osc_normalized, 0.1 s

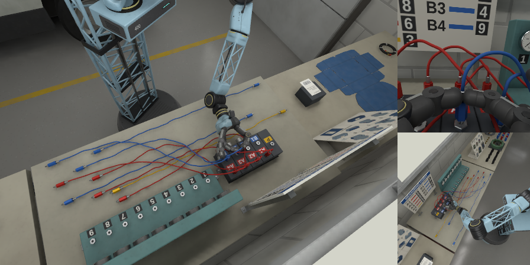R 822 -201 123, 81 -58 -1, -58 -81 1, 0, tips 0 -13 159, 30 95 176, 0 9 161, -30 95 177. Base. Camera 796 -588 907, -19 40 -89, 84 54 6

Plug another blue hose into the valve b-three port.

[0.000, -0.002, -0.011, 0.000, 0.000, 0.000, 1.00, 0.000, 0.013, -0.013, 0.000, 0.000, 0.000, 0.000, -0.016, -0.022, 0.000, 0.000, 0.000, 0.000, 0.000, 0.000]
